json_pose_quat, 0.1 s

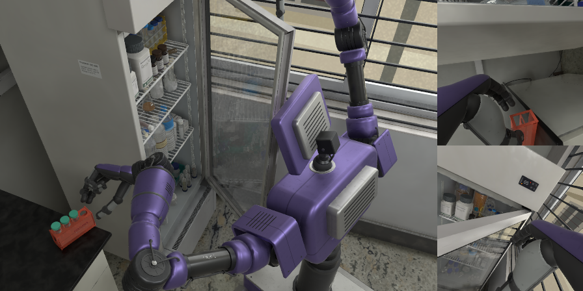R 614 -172 640, 8 20 -98, 98 16 11, 168, tips 26 -19 216, 37 182 218, 7 183 219, -22 184 213, -49 181 180. L 723 681 83, 8 84 -54, -100 9 0, 74, tips 26 -32 217, 41 -132 219, 11 -132 219, -17 -70 115, -38 -69 104. Camera -324 1060 1393, 49 -52 -70, -73 -68 0
{"right": {"position": [0.614, -0.172, 0.640], "rotation": [0.034, -0.640, -0.760, -0.104], "gripper": 0.168, "thumb": [0.026, -0.019, 0.216], "index": [0.037, 0.182, 0.218], "middle": [0.007, 0.183, 0.219], "ring": [-0.022, 0.184, 0.213], "little": [-0.049, 0.181, 0.180]}, "left": {"position": [0.723, 0.681, 0.083], "rotation": [0.354, -0.591, 0.649, 0.322], "gripper": 0.074, "thumb": [0.026, -0.032, 0.217], "index": [0.041, -0.132, 0.219], "middle": [0.011, -0.132, 0.219], "ring": [-0.017, -0.070, 0.115], "little": [-0.038, -0.069, 0.104]}}

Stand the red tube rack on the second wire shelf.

{"right": {"position": [0.613, -0.172, 0.640], "thumb": [0.026, -0.018, 0.216]}, "left": {"position": [0.722, 0.684, 0.077], "thumb": [0.026, -0.033, 0.217], "middle": [0.011, -0.131, 0.218], "ring": [-0.017, -0.071, 0.116], "little": [-0.037, -0.069, 0.105]}}
